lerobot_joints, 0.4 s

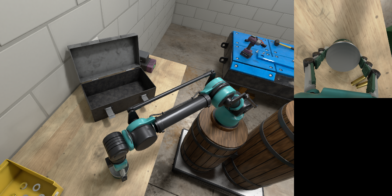R joints -50 51 95 0 90 1, 748 608 28, 0 0 -100, -75 66 -1, 91. Camera 607 806 824, 16 -63 -76, -94 -34 8
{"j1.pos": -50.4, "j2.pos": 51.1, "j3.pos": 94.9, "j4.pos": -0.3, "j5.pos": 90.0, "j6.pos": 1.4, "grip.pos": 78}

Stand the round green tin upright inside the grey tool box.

{"j1.pos": -48.8, "j2.pos": 49.1, "j3.pos": 84.7, "j4.pos": -0.3, "j5.pos": 89.9, "j6.pos": -0.2, "grip.pos": 70}
